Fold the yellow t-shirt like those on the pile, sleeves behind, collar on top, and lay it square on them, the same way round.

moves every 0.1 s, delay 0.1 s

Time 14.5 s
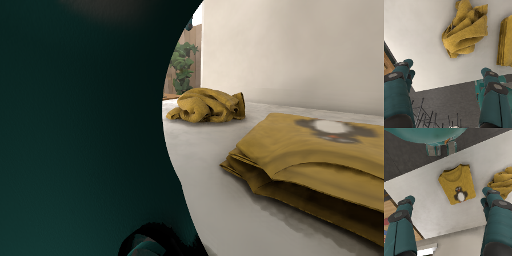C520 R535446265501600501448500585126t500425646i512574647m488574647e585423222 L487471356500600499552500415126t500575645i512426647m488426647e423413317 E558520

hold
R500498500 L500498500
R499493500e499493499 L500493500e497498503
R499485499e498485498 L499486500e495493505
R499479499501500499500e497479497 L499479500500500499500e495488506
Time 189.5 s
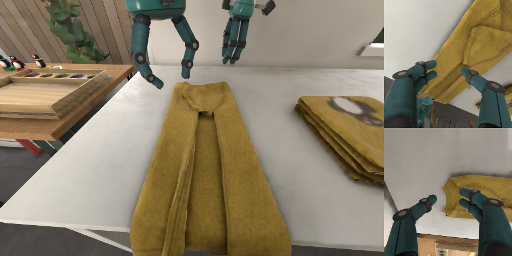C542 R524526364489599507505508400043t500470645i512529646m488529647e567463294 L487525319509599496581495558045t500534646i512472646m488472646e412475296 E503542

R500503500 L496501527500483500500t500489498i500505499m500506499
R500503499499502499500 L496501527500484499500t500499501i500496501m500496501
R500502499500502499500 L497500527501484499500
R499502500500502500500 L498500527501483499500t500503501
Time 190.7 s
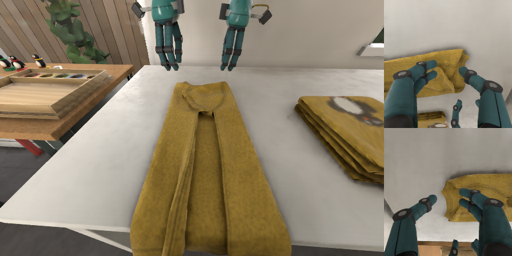C542 R524531364491599504496504400043t500470645i512529646m488529647e563466295 L487531357510599502519496598042t500530646i512471647m488471647e431474300 E503542

R500508500 L505516524500487500500
R499506500499501500500 L504512518500490500500
L502506510
hold
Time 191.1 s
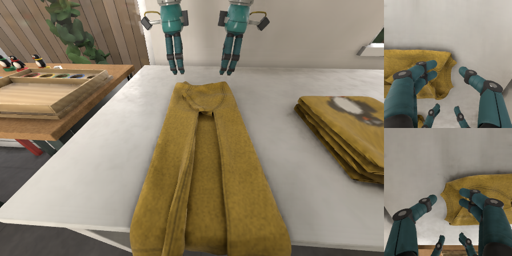C542 R524534364491600504494503400043t500470645i512529646m488529647e562467295 L489536364510600502505498600042t500530646i512471647m488471647e441474301 E503542

hold
hold
R500502500 L500502500
R500511499499500500500e504508503 L500511499e496506503
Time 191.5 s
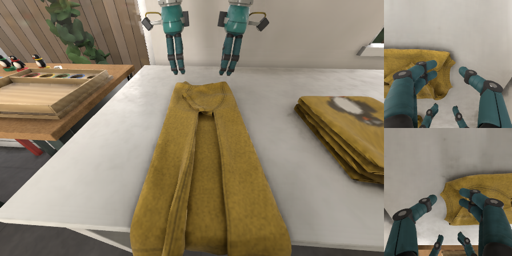C542 R524534364491600504494503400043t500470645i512529646m488529647e561467295 L489537364510600502505497600042t500530646i512471647m488471647e442474301 E503542

R500519499e510517506 L500519498499500500500e490513508
R500519500e515520508 L500519499e486515510
R500505502501500500500e514510506 L500505502501500500500e487506509
R500494502502500500500 L500494502e493496504
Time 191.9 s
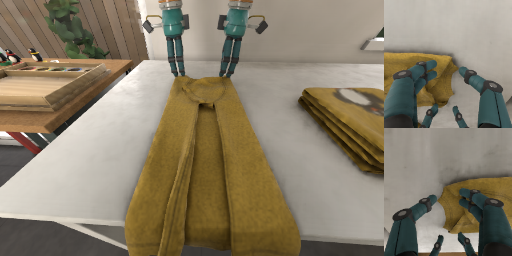C542 R524534364492600503494502400043t500470645i512529646m488529647e566467298 L489536365509600502505498600042t500530646i512471647m488471647e438471305 E503542

R500494501
R500498500
hold
L500501500
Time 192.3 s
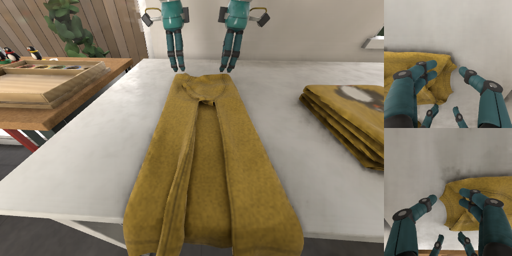C542 R524532364491600504494504400043t500470645i512529646m488529647e567466298 L489535365509600502505497600042t500530646i512471647m488471647e437470305 E503542

R500501500 L500500500
R500503499499500500500 L500502500499500500500
R500506500498500500500 L499505501498500500500
R501508500497500499500 L499508502496500501500
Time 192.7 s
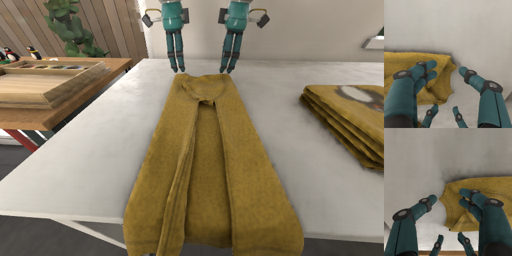C542 R524533364491600503494502400043t500470645i512529646m488529647e565466298 L489536365509600501505499600042t500530646i512471647m488471647e439470305 E503542

R500510500496500499500 L499509503495500502500
R501510501496500500500 L499509503495500502500
R501510500496500500500 L499509502496500501500
R500507499497500499500 L499507501497500501500
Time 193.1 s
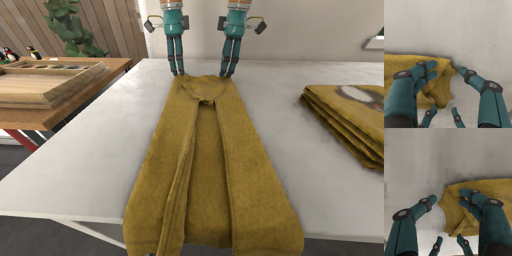C542 R524537364492600497494496400043t500470645i512529646m488529647e558469298 L488540366507600494505506600042t500530646i512471647m488471647e450471304 E503542

R500505499498499499500 L499505500497500501500
hold
R500501500500500500500
hold
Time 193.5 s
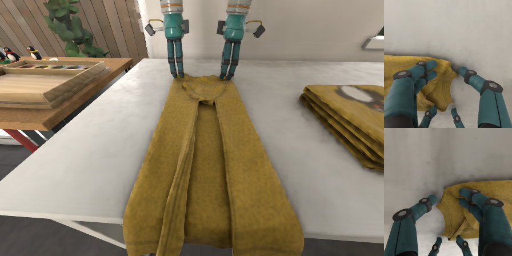C542 R524539364493600495495494400043t500470645i512529646m488529647e556470298 L488541366506599491505509599042t500530646i512471647m488471647e457471303 E503542

hold
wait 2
R500501500 L500501500
R500502500 L500503500
R500503500
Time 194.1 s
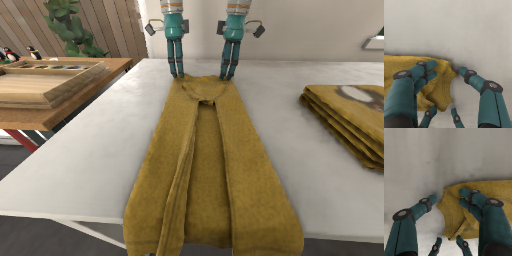C542 R524539364493600495495494400043t500470645i512529646m488529647e556470298 L488541366506599491505509599042t500530646i512471647m488471647e458471302 E503542

R500503500 L501503500
R500503500 L501503500
R500503500 L500503500
L500502500
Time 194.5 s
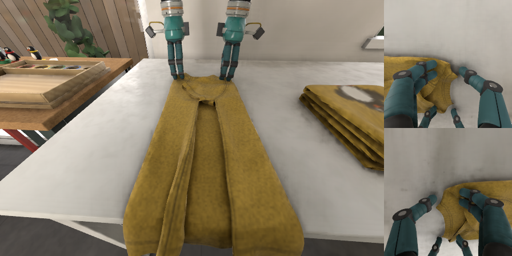C542 R524540364493600495495494400043t500470645i512529646m488529647e555470298 L488542366506599491505509599042t500530646i512471647m488471647e460471302 E503542

R500503500i500499501 L500503500
hold
L500504500
Lt500501500
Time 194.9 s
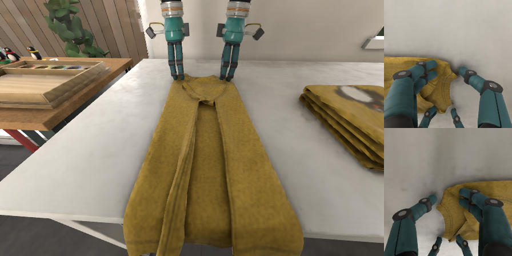C542 R524540364493600495495495400043t500470645i512529647m488529647e555471298 L488543366506599492505508600042t500530645i512471647m488471647e461471302 E503542

Rt500505500i500495500m500495500 L500503499t500495500i500505500m500505500
R500503499 L500503498
R500502498i500495500m500495500 L500503496m500505500
R500502497t500505500i500495500m500494500 L499503496t500495500i500505500m500505500
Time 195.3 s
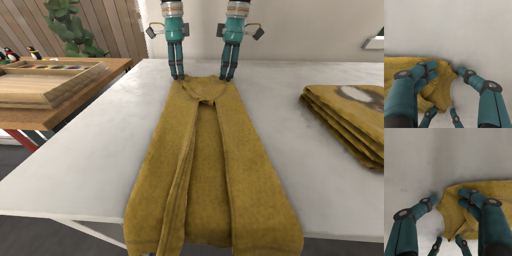C542 R524540364493600495495494400036t500473645i512527647m488526647e556471298 L488543366506599491505508600035t500526645i512474647m488474647e458472303 E503542

R500502498t500505500i500495500m500495500 L498503496t500495500i500505500m500505500
R500502497i500495500m500495500 L499503496t500495500i500505500m500505500
R500502497t500505500i500495500m500494500 L499503496t500495500i500505500m500505500
R500502498t500504500i500496500m500494500 L499503496t500495500i500504500m500505500
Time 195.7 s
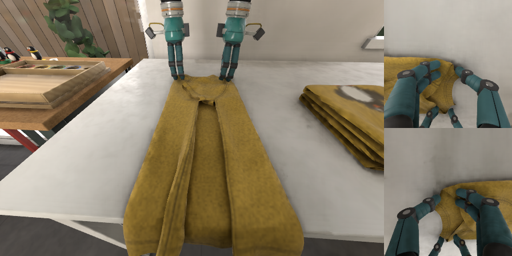C542 R524540362493600495495494400026t500478645i512521646m488520647e559470298 L488543365506599491505508600025t500521645i512479646m488480646e451473304 E503542

R500502498t500505500i500496500m500495500 L499502496t500495500i500504500m500505500
R500503497t500505500i500496500m500494499 L499503497t500495500i500504500m500505500
R500502497i500496500m500494499 L499503497t500495500i500503501m500504500
R500502497t500505500i500496501m500495500 L499503497t500495500i500503501m500504500
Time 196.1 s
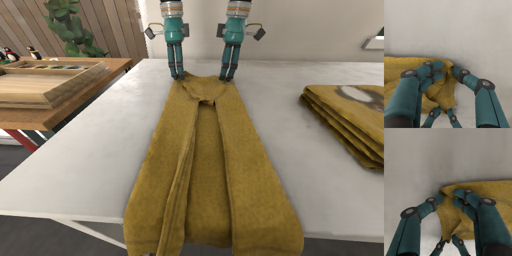C542 R524540361493600495495494400015t500484645i512517646m488514647e562470298 L488543363507599491505508600014t500516645i512484646m488485646e447473304 E503542

R500503497t500505500i500497501m500495500 L499503497t500495500i500503501m500504500
R500503497t500505500i500496501m500496500 L499503497t500495500i500503501m500504500
R500503497t500505500i500496500m500495500 L499504497t500495500i500504501m500504500
Rt500506499i500495500m500495500 Lt500495500i500504501m500504501
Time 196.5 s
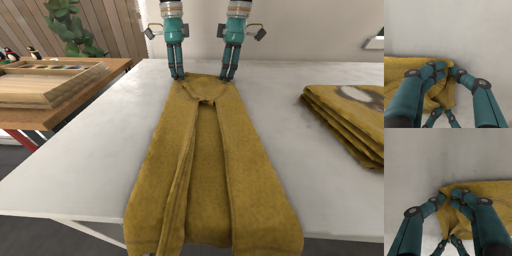C542 R524540360493600495495495400007t500487646i512513646m488509647e564470298 L488543362507599491505508599004t500511646i512489646m488490646e445473304 E503542

Rt500506499i500495500m500495500 Lt500494499i500504500m500504500
Rm500495500 L499503500t500495499i500504500m500505500
Rt500501500i500501500m500494500 Lt500498499i500505500m500506499
R501502501t500503499i500498499m500498499 Lm500506499
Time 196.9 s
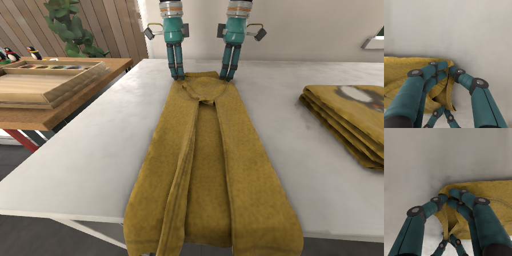C542 R524540360493600495495494400000t500492646i512510647m488505647e564470298 L488542362507599491505509599001t500510647i512492647m488492647e444473304 E503542

Rt500512494i500490496m500491495 Lt500495498i500502499m500503499
Rt500521488i500483493m500485491 Lt500485493i500508496m500510495
Rt500523486i500481491m500483490 L499503501t500476487i500515492m500516491
R500502500 Lt500472484i500520490m500521489
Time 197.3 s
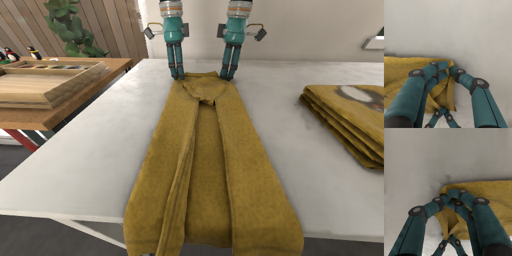C542 R524540360493600495495494400000t500496644i512508645m488500645e564470298 L488542361507599491505509599000t500509646i512493646m488493647e444473304 E503542

hold
Li500519491m500519490
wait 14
R500499500 L500500499501500500500
R500496499501500500500 L499496499502500500500
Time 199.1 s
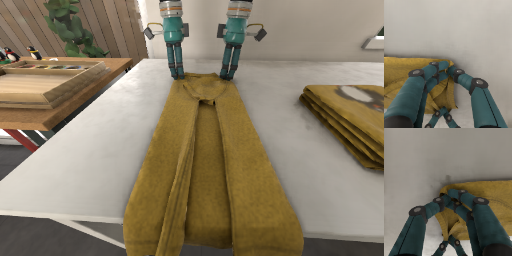C542 R524540360493600495495495400000t500497643i512508645m488499644e564470298 L488542361507599491505508599000t500508646i512493646m488494646e444473304 E503542

R500491498502500500500 L499492498503500500500
R500487498503500500500 L500488497503500500500
R500486498503500500500 L500486497504500500500
R500487497503500500500 L500486497504500500500
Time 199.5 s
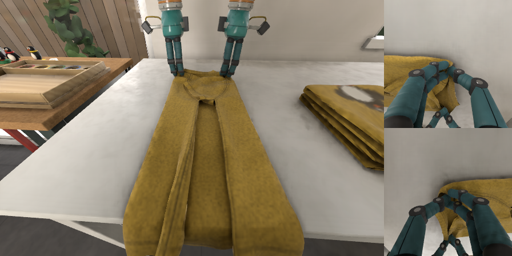C542 R524535359493600499495499400000t500497643i512508645m488499644e569467298 L488537361507600497505503600000t500507646i512493646m488494646e437471305 E503542

R500490497503500500500 L499490498503500500500
R500493499 L499493499
R500496499t500519488 L500496499
hold
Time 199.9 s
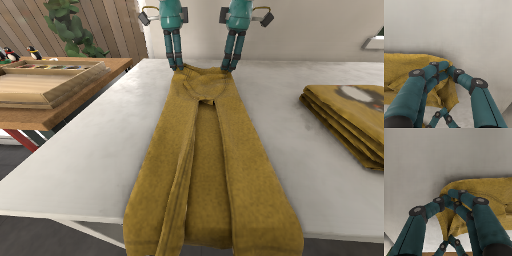C542 R524532358493600502495501400000t500497643i512508645m488499644e572465297 L488534360507600500505500600000t500507646i512493646m488494646e433470305 E503542

R500500500
hold
hold
hold
hold
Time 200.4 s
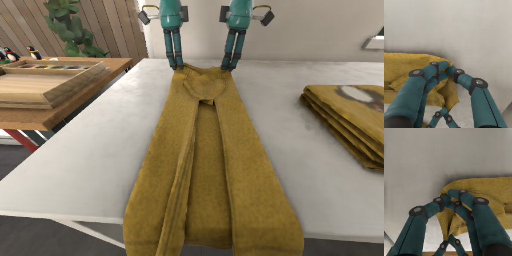C542 R524531358493600502495501400000t500497643i512508645m488499644e572465297 L488534360507600499505500600000t500507646i512493646m488494646e433470305 E503542

hold
hold
hold
hold
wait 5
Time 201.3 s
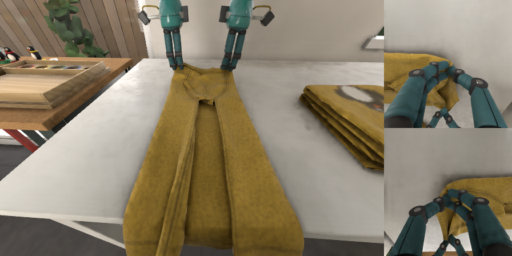C542 R524531358493600502495501400000t500497643i512508645m488499644e572465297 L488534360507600499505500600000t500507646i512493646m488494646e433470305 E503542

L500500500501500500500
hold
hold
hold
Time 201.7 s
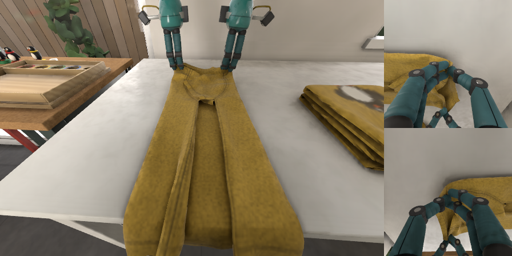C542 R524531358493600502495501400000t500498643i512508646m488499644e572465297 L488534360507600500505499600000t500507646i512493646m488494646e433470305 E503542

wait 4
R500495499502501500500 L500495499501500500500
R500489496503501500500 L500489497503500499500
R500482493504500500500 L499482493505500499500
R500478491505500501500 L498478489506500499500
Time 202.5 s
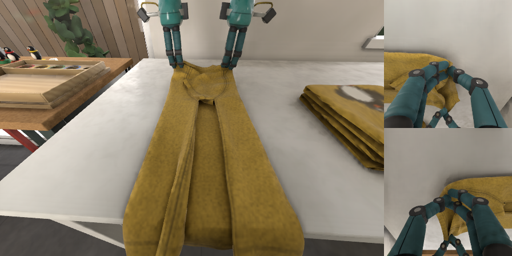C542 R524529357493600504494504400000t500498643i512508646m488499644e575463297 L488531359507600502506497600000t500507646i512493646m488494646e431469305 E503542

R500476489506500501500 L499476488507500498500
R501477487506500500500 L499478487507500498500
R500478485507500500500 L499479485506500499500
R500479483507500501500 L499480483506501499500
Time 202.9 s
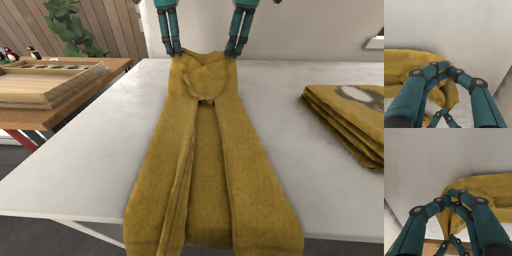C542 R524518352493599514494514401000t500498643i512508646m488499644e586456293 L487521354510599514505486599000t500507646i512494646m488494646e419463303 E503542

R500481481507499501500 L500481481507501499500
R500482480506499500500 L499483480507501499500
R499484480506499500500t500518489 L499484479507501499500
R499485479506499500500i500488494 L499486478506501499500
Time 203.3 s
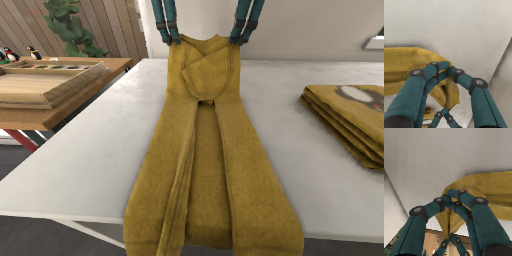C542 R524510344492597525495524403000t500500642i512501643m488499644e593451290 L487512346511596524506475597000t500507646i512494646m488494646e411460301 E503542

R500487477506499500500 L500487477506501500500
R500488476506498500500 L500488476506501500500
R499489476505498500500 L499489476505501500500
R499490476505499499500 L499491475504502500500
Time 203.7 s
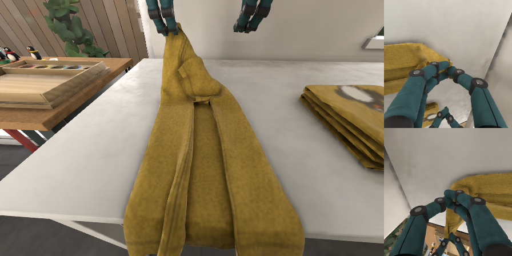C542 R524504334491594534497534406000t500500642i512501643m488499644e599448286 L487507336513594533507466594000t500507646i512494646m488494646e406457299 E503542

R499492475504499499500 L499492475504502499500
R499493475504499500500e509491493 L500493475504501499500
R500495480503499500500 L500495480503501500500
R500497486502499500500 L500497486502501500500
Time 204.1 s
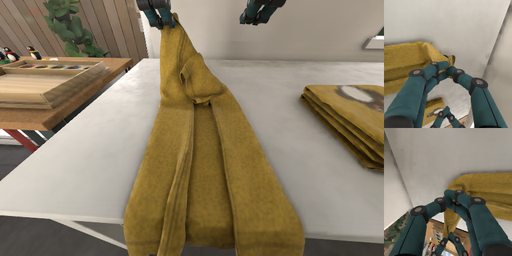C542 R523501324491591540498540408000t500500642i512501643m488499644e602444283 L486503325514591539509460591000t500507646i512494646m488494646e403456298 E503542

R500499493 L500499493
L500500498
R500500500500500500500
hold
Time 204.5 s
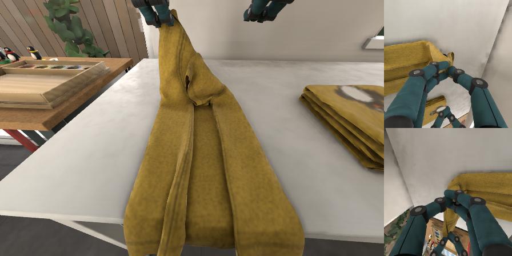C542 R523500321490591541499541409000t500500642i512501643m488499644e603444283 L486503323515591540509459591000t500507646i512494646m488494646e403456298 E503542

hold
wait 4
L500500500501500500500
hold
hold
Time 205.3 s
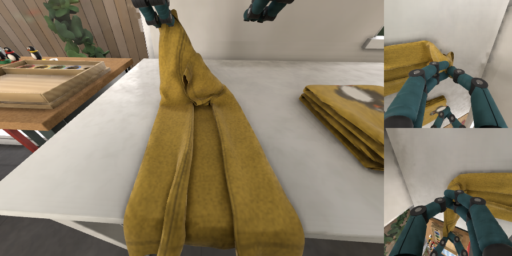C542 R523500321490591541499541409000t500500642i512501643m488499644e603444283 L486503323515590540509458590000t500507646i512494646m488494646e403456298 E503542

hold
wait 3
R502500505499499500500t500515491m500487493
R505500511498499501500t500505496i500499498m500497497
R507502517496498501500t500484503i500516503m500517502
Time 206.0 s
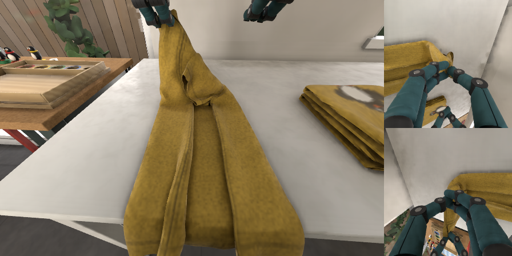C542 R524500322490591540500541409000t500500642i512501643m488499644e603445282 L486503323515590540509458590000t500507646i512494646m488494646e403456298 E503542

R509503522495497501500t500469504i500523503m500525502
R509504524494497501500i500528503m500529502
R509505524494496502500t500478502i500521502
R509506524494496502500m500512500
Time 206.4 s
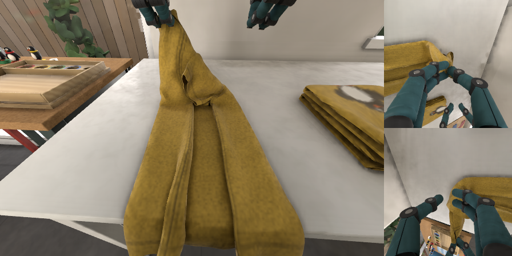C542 R528502331487594532503533406033t500473646i512524646m488524646e604447282 L486503323514590540509458590000t500507646i512494646m488494646e403456298 E503542

R509507524494497501500i500505500
R506509523493497502500
R504511523493497504500
R501513522494497504500
